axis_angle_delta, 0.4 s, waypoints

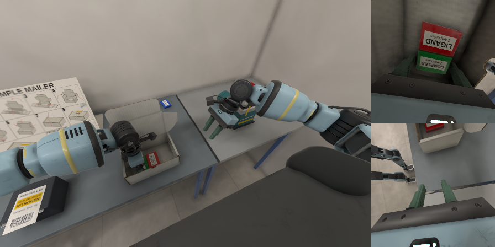R 461 -257 908, -1 47 -88, 100 3 1, 40. L 493 49 799, 1 0 -100, -100 -4 -1, 86. Base. Camera 179 -31 1332, 63 -26 -73, -39 -92 0

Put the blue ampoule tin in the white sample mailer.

right position: 10.1 -1.1 -3.2; rotation: -0.91 -0.10 0.41 10.2; gripper: 9.8
left position: -0.9 1.0 8.6; rotation: -1.00 -0.05 -0.06 0.5; gripper: 8.1
